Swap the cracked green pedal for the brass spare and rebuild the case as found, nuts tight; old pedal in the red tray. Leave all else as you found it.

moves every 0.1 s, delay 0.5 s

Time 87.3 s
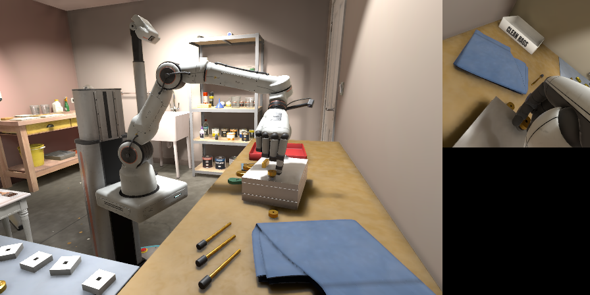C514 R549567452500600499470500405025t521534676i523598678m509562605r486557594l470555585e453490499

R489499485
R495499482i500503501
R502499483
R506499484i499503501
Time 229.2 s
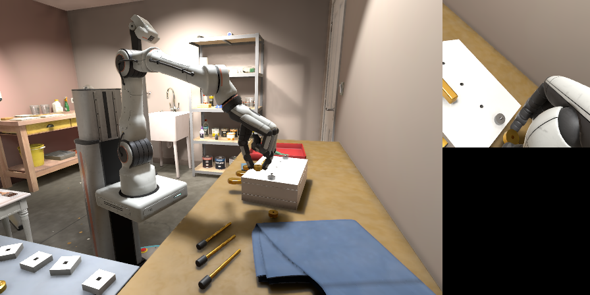C514 R530560437500600499599500487010t522544676i522587678m510564589r486560580l469559572e415478499

R508507503500491499500
R503510502500497499500
R500507501
hold
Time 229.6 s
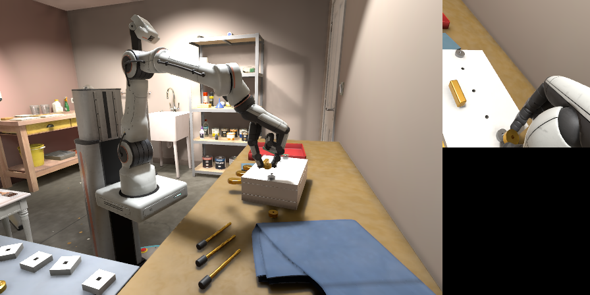C514 R538560440500600499599500514010t522544676i522587678m510564589r486560580l469559572e423480493

hold
hold
R499500500
R499502500
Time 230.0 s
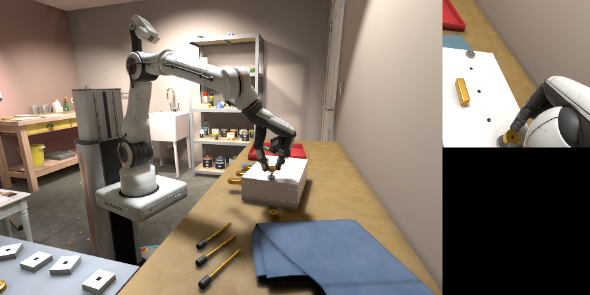C514 R541563441500600499597500525010t522544676i522587678m510564589r486560580l469559572e429481489

R498504500
R498504500
R499503500
R499504500
R499503500
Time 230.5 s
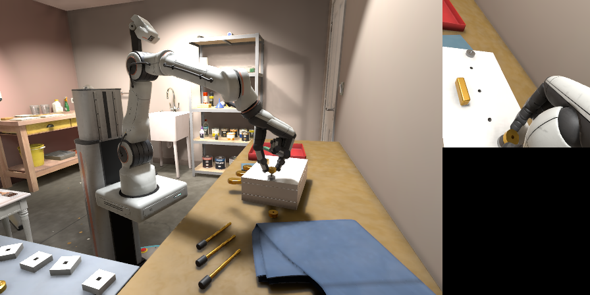C514 R541564441501600499597500525010t522544676i522587678m510564589r486560580l469559572e429481489

R499499500
hold
hold
hold
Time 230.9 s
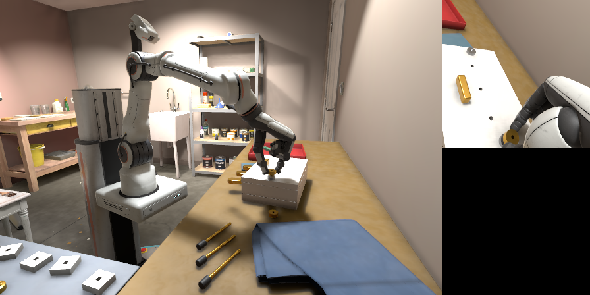C514 R541566441501600499597500525010t522544676i522587678m510564589r486560580l469559572e429482489

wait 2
R499499500500502500500
R499499500500511500500t500514497r499501499
R499499500500522500500
R498499500500527500500
R498500500500528500500
R499500500499526500500
R498500500499523500500
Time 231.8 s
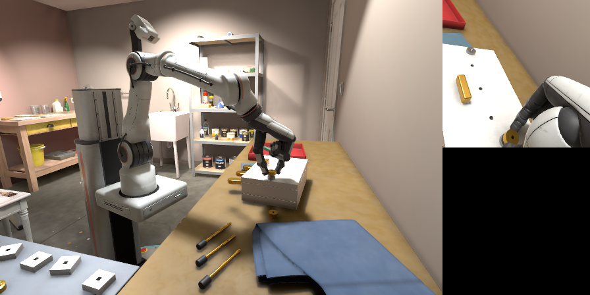C514 R541566441501600499597499524010t522544676i522587678m510564589r486560580l469559572e429481489

R498500500499522500500
R498500500499522500500
R498500500499523501500
R498500500499524501500
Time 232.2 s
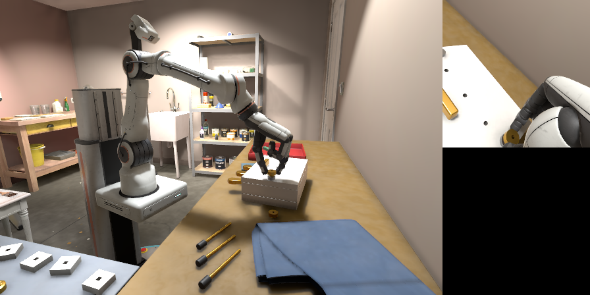C514 R541566441500600501599500487010t521544677i522587678m510564589r485561579l469559572e423479495

R498500500499524501500
R498500500499524501500
R498500500499525501500
R498500500499531501500
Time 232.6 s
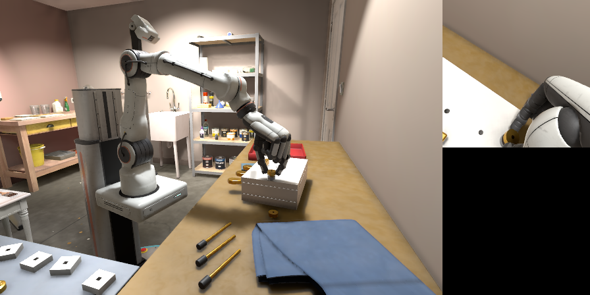C514 R541566441501600501589499454010t521544677i522587678m510564589r485561579l469559572e420478498

R498500500500539501500
R498500500500543501500
R498500500500545502500
R498500501500544502500
